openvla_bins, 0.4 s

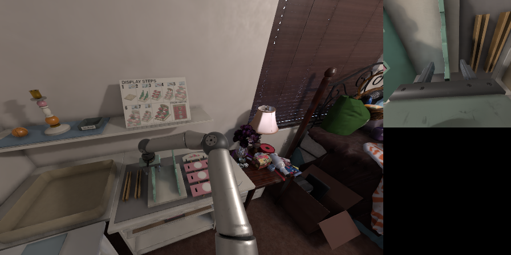R -241 271 791, -4 79 62, -96 13 -23, 63. Camera 743, 0 -86 -51

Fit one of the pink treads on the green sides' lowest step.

169 115 96 124 165 153 194
